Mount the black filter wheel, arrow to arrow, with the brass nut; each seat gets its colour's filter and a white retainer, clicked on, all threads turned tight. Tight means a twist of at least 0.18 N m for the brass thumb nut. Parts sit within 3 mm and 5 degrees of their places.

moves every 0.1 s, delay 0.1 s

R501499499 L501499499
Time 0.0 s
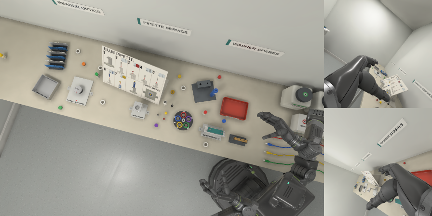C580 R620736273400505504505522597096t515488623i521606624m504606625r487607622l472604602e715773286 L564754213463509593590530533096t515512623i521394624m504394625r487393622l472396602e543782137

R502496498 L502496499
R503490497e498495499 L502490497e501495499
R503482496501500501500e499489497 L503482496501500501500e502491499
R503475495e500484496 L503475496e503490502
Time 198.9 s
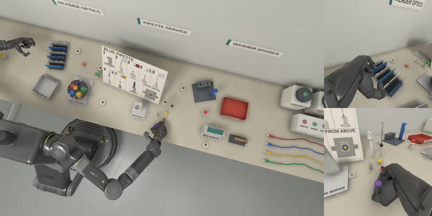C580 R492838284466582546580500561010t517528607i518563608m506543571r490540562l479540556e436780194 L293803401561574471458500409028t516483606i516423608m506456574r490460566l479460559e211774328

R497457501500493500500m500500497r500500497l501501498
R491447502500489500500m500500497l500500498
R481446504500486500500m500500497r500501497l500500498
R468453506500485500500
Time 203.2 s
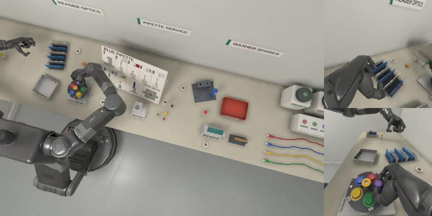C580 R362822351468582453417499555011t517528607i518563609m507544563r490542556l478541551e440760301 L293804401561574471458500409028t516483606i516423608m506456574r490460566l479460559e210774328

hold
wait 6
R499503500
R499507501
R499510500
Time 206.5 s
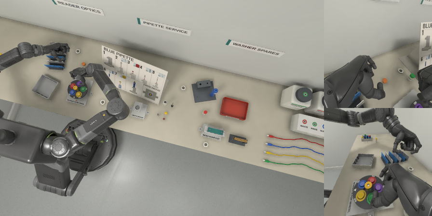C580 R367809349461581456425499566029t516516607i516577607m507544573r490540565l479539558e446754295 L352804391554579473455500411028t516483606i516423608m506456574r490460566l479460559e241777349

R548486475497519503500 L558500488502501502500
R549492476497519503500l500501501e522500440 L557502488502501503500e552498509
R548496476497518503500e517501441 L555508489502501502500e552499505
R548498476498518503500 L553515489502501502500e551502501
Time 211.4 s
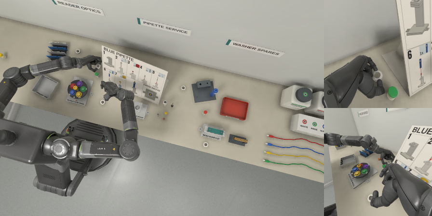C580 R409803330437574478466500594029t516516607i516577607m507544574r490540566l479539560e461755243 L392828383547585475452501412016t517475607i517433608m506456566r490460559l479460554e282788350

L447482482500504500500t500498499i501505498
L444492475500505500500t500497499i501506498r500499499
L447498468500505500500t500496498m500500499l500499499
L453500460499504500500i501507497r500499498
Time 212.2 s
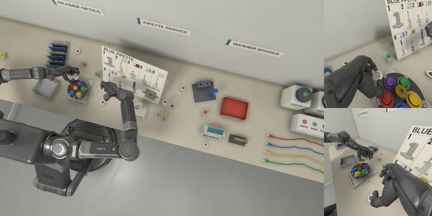C580 R409803329437574478466500594029t516516607i516577607m506544574r490540566l479539560e461755243 L357821357544585472444502417017t517475607i517433608m506455563r490457556l478458551e242787346

L486500471
L490500480500501500500
L494500488t500498498i501505498
L497499494t499499499i500504499m500501501r500500501l501500501
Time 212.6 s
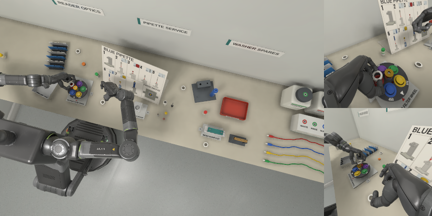C580 R409803329437574478466500594029t516516607i516577607m507544574r490540566l479539560e461755243 L353822348544585471443502418017t517475607i517433608m506455563r490457556l478458551e238788343

Li501504499m500501502r500500502l501501502
L499499500m500501503r500501503
Li501504498
hold
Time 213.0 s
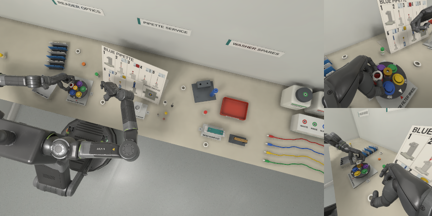C580 R409803329437574478466500594029t516516607i516577607m506544574r490540566l479539560e461755243 L353822347544585471443501418016t517476607i518433608m506456565r490458558l478459553e238788343

hold
hold
L499500500
hold
hold
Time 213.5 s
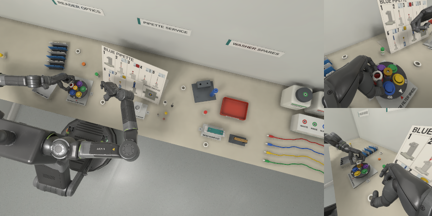C580 R409803329437574478466500594029t516516607i516577607m506544574r490540566l479539560e461755243 L353822347544585471443501418016t517476607i518433608m506456566r490458559l478459553e238788343

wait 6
L499503500
L498507500
L498510500
L498509500
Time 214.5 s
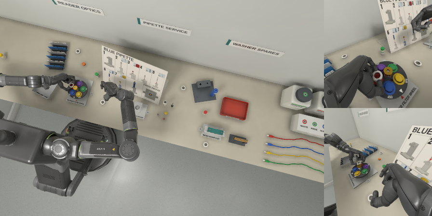C580 R409803329437574478466500594029t516516607i516577607m506544574r490540566l479539560e461755243 L353824347544585471443501418016t517476607i518433608m506456566r490458559l478459553e238789343

L499507500
L499505500
hold
L499501500
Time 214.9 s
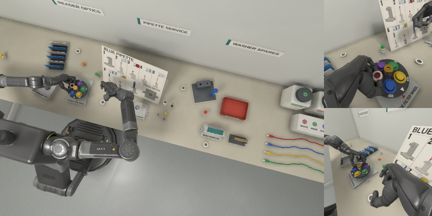C580 R409803329437574478466500594029t516516607i516577607m506544574r490540566l479539560e461755243 L353826348544585471443501418016t517476607i518433608m506456566r490458559l478459553e238791342

hold
hold
L499499500500501500500t500499500i500502500
L499499500500502500500t500500501i500501500
L499498500500502500500t500501500i500499500
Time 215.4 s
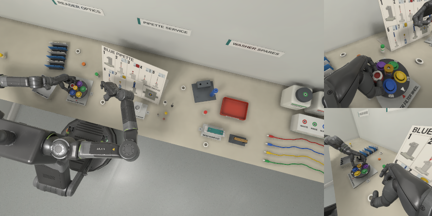C580 R409803329437574478466500594029t516516607i516577607m507544574r490540566l479539560e461755243 L353827348544585470442501418017t517476607i517433608m506456566r490458559l478459553e238791342

L499496499t500502500i500498500
L499491499t500503499i500498499
L499487499t500503500i500497500
L499489499t499503500i499496500m500500501r500500501l500500501
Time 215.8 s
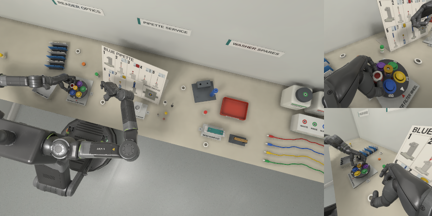C580 R409803329437574478466500594029t516516607i516577607m507544574r490540566l479539560e461755243 L353825347543585470441501419020t517478607i517430608m506456566r490458559l478459553e238790342

Lt499501500m500501504r500500502l500500502
Lm500500506l500500503
Lt500499500m500500506r500500502l500500503
Lm500500504r500500502
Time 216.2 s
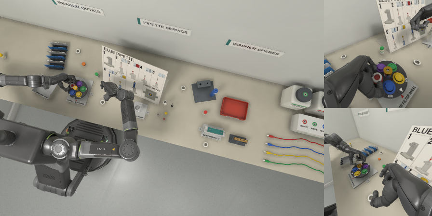C580 R409803329437574478466500594029t516516607i516577607m507544574r490540566l479539560e461755243 L353823347543585470441501419023t516480607i516427608m506456572r490458561l478459556e238789343

Lt501494500i501506500m500500503r500501505l501501504
Lt501489500i501510500
L498500500t501492497i501508497m500500499r500501502l501501501
L498501500t500502500i500501500m500501500r500500501l500501500
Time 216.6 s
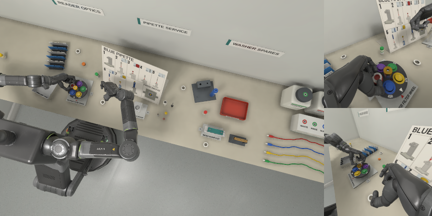C580 R409803329437574478466500594029t516516607i516577607m507544574r490540566l479539560e461755243 L353823347543585470441501419013t517473607i517434608m506456574r490459565l479461560e238789343

Lt500502500i500502500m500500501
L499501500m500500501r500500501
Lt500497500
L499501499t500496500i500502500
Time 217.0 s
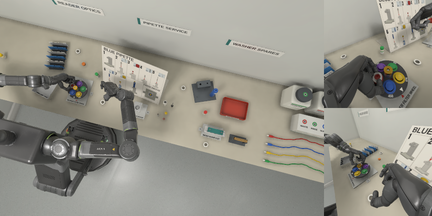C580 R409803329437574478466500594029t516516607i516577607m506544574r490540566l479539560e461755243 L353824347543585470441501419012t517473607i518436608m506457574r490460566l478461559e238789343

L499502499t501489496i502510496m500500498r500500499l501499499
L499506499t501499500i500501500m500499500r500501500l501500500
L499509500t501496498i501505498m500500499r500500499
L499511500t500503501i499495502m500500501r500500501l500500501
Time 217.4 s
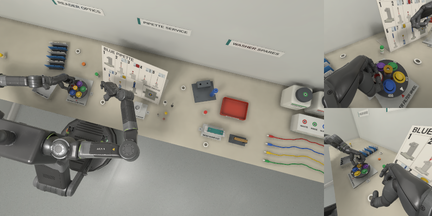C580 R409803329437574478466500594029t516516607i516577607m507544574r490540566l479539560e461755243 L353825347543585470441502419002t518466604i519441606m506456573r490460566l479461559e238790342

L499514500t499503502i499495502
L498516500t498504504i498494504
L498516500i498493504
L498516500t497505505i498493505
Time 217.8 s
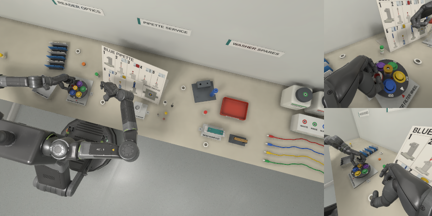C580 R409803329437574478466499594029t516516607i516577607m507544574r490540566l479539560e461755243 L353826347545584470441503419002t519466603i519441605m506457574r490460566l479461560e238790342

Lt497506506i498492506
Lt496507506i498491506
Lt495508507
Li497490507
Lt494509506i497489507
R499500503 L499516500t493514507i496484507
R495500509 L500510500498500503500t492522506i495477505
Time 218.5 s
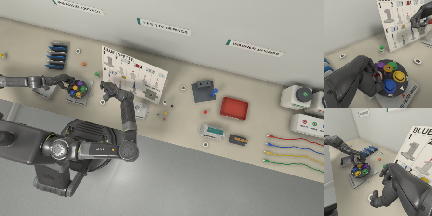C580 R409803329437574478466499594029t516516607i516577607m507544574r490540566l479539560e461755243 L353825347545584471441503419002t519465604i518441606m506457574r490460566l479461560e237790342

R490500518500501500500 L500503501497500504500t491530505i494468503
R481499530500504498500 L499499500t490531503i495471501
R473498539501508497500e499490535 L498494499t491524501i499494498
R467497544502512496500e497485539 L499484499t502499498i502510498
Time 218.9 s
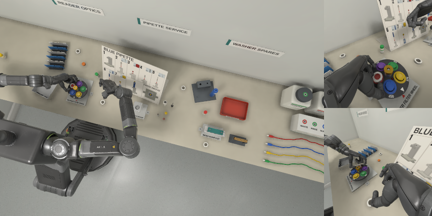C580 R406804335437575479468500595029t516516607i516577607m507544574r490540566l479539560e461755248 L353826348541585468441499419041t512490609i514411610m506457574r490460566l479461560e239789343

R466498546502515495500 L498480499t506488498i502513499
R465499547501517494500 L499474499t506487498i501509499
R466499546501517494500 L497469501500498500500t503493498
R470498540501515495500e479458548 L491469506499496499500t501497499
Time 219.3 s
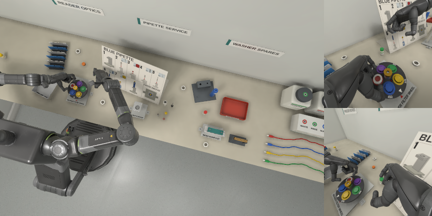C580 R393804353439579491485500599029t516516607i516577607m506544574r490540566l479539560e459748265 L353819347542585468441499419032t515486607i516422608m506457574r490460566l479461560e239786344

R476498532501512496500 L483474510499494498500
R480498527501510496500 L478477512498493497500
R479498528501510496500e470466538 L473480515498492497500e473485490
R475498534500510496500e476492538 L465484522498489496500e464485484
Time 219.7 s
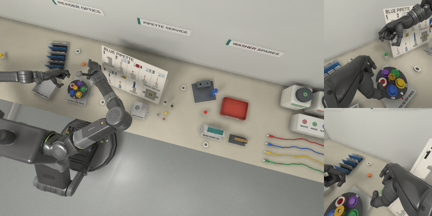C580 R383804367443582501502500600029t516516607i516577607m506544574r490540566l479539560e449733282 L348808351546584470447499415028t516483607i516423608m506457574r490460566l479461560e234781344

R471499540500511497500e483517537 L457489527497487495500
R470499545500508498500e481525539 L452495530497485494500
R469498548e470515543 L450497532497485494500
R468499549e463509543 L451499531497485495500
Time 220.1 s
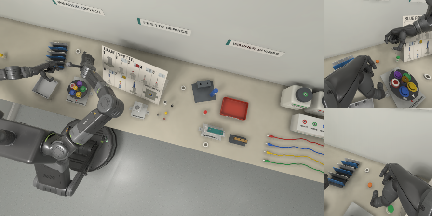C580 R373804382447585508514499599029t516516607i516577607m506544574r490540566l479539560e440734297 L333803361555580476461499408028t516483607i516423608m506457574r490460566l479461560e219776336

R467502548501501499500 L455499528498487496500
R468508547 L463500523499491497500
R470515546e456521536 L471499518500494498500
R474526542e458531532 L480499513
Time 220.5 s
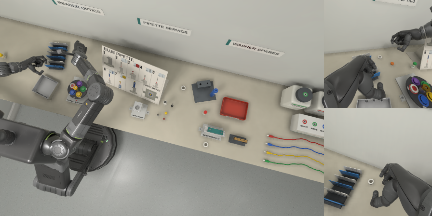C580 R359805401448585509515499599029t516516607i516577607m506544574r490540566l479539560e425738313 L315803372564575484478498403028t516483607i516423608m506457574r490460566l479461560e207772324

R479536534e462536526 L488499508
R487544522e471539519 L495499503500500500500
R494544512e480537512
R499539504e489533505
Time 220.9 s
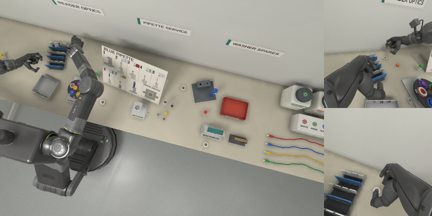C580 R350818415448585508515499599029t516516607i516577607m506544574r490540566l479539560e410751323 L309803376565575485480498402028t516483607i516423608m506457574r490460566l479461560e204770321

R500533500e494530502 L501499498500500500500
R501523499e496522501
R501516499e497514500
R501506500e497506500
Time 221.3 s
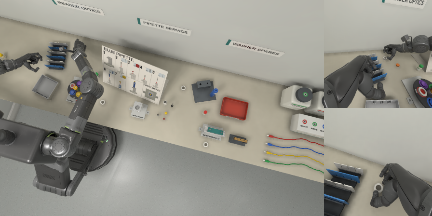C580 R349832416448585509515499599029t516516607i516577607m506544574r490540566l479539560e407762324 L309803376565575485480498402028t516483607i516423608m506457574r490460566l479461560e204770321

Re498502500
hold
hold
hold
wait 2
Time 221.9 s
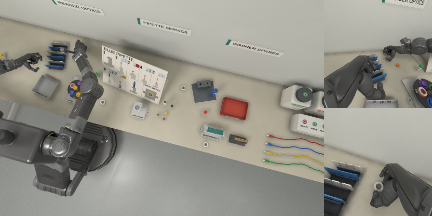C580 R349833416448585509515499599029t516516607i516577607m506544574r490540566l479539560e407763324 L309803376565575485480498402028t516483607i516423608m506457574r490460566l479461560e204769321

R502498498 L503499498
hold
hold
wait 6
R501505499500500501500t500503499i500498500
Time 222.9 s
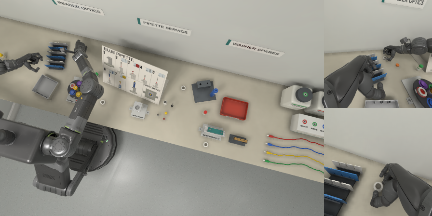C580 R350833416448585509515499599029t516516607i516577607m506544574r490540566l479539560e407763324 L310803376565575485480498402028t516483607i516423608m506457574r490460566l479461560e204770321

R502510499t501506499i501495500
R502514499
R501512499i501495500
R500509499t500502500i500495500
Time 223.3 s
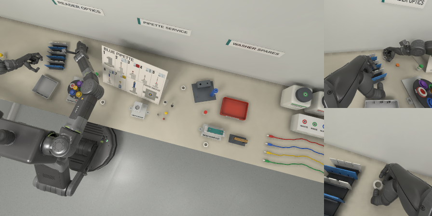C580 R350838416448585509515499599021t517522606i517572607m506544574r490540566l479539560e406767324 L310803376565575485480498402028t516483607i516423608m506457574r490460566l479461560e204770321

R501506499i500495500
Rt499496500i500495500
Ri500495500
Rt500501500i500499500
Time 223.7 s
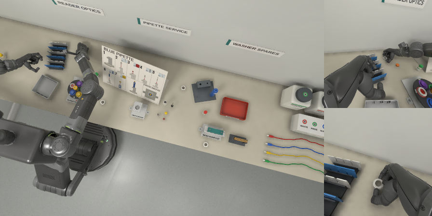C580 R350840416448585509515499599019t517521606i517567607m507544574r490540566l479539560e406769324 L310803376565575485480498402028t516483607i516423608m506457574r490460566l479461560e204770321

Rt500506499i500498499m500500498r500501498l500500498
Rm500500497r500500497
Rt500503500m500500497l501500497
Rt500503500i501496499m500500497r500500497
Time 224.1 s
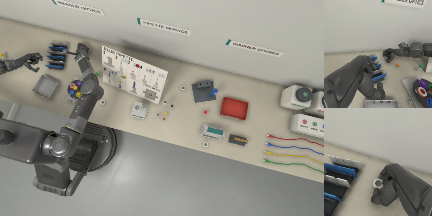C580 R350840416448585509515499599017t517524606i517567607m507544571r490540564l479539558e406769324 L310803376565575485480498402028t516483607i516423608m506457574r490460566l479461560e204770321

R500495499m500500497r500500497l500500498
R500486499i501495498m500500497l500500498
R500473498500496500500m500500497r500500497l500500498
R502458495500490500500i500496499m500500497l500501498
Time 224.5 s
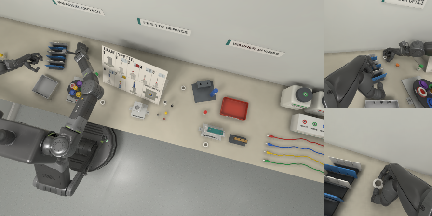C580 R350835416448585508514499599016t517524607i518567608m507544568r491540561l479539555e407766323 L310804376565575485480498402028t516483607i516423608m506457574r490460566l479461560e204770321

R503454487500484501500t499502499r499501499 L501498498
R505458477500481501500m500500499r499502499
R506468469500479501500e529498485
R506478465501478500500t500502498i501495498r500501499e526501485
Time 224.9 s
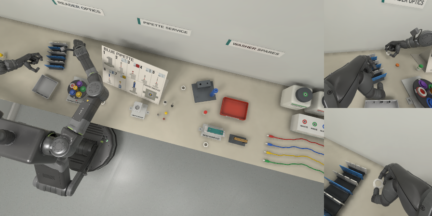C580 R351821410447585498495499600016t517524607i517567608m507544566r490541559l479540554e415764320 L310803376565575485480498402028t516483607i516423608m506457574r490460566l479461560e204770321

R506485464500478500500t500503498i501494497m500501499r500501498l500501499
R506491463500478500500t500504498i501493497m500501498l500501498
R506494463500479500500r500501498
R507497463500479500500t500505498m500500498
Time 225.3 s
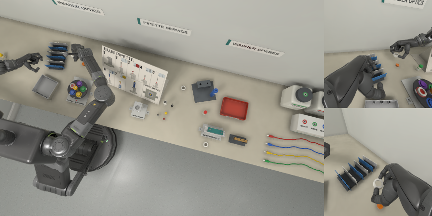C580 R354816396450585483466499594016t517525607i517567608m507545564r490542557l478541552e424765315 L310803376565575485480498402028t516483607i516423608m506457574r490460566l479461560e204769321

R506497464499479501500r500501499l500500499
R506499464499478501500
R506499464500479500500e509505492
R506500463500479500500e509502492
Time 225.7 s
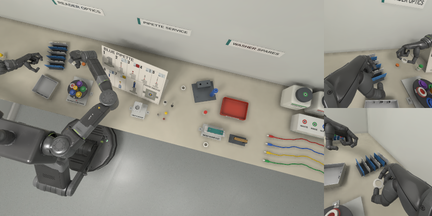C580 R356815382456585470441499581016t517525607i517567608m507545563r490543556l478541551e430769310 L310803376565575485480498402028t516483607i516423608m506457574r490460566l479461560e204770321

R506500461500479500500t500504498i501494498
R506500459499479500500
R507501458499479500500t500505498i501493498
R507503458500481500500
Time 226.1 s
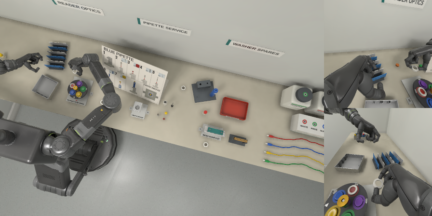C580 R359816367466585459421499562016t517525607i517567608m507545563r490543556l478541551e434770307 L310803376565575485480498402028t516483607i516423608m506457574r490460566l479461560e204770321

R506505461500484500500
R505508466500487500500t499503498i501494497e509503490
R504510476499491500500t499504498i501493497e505503493
R503512487t500502498i501495498e502504496
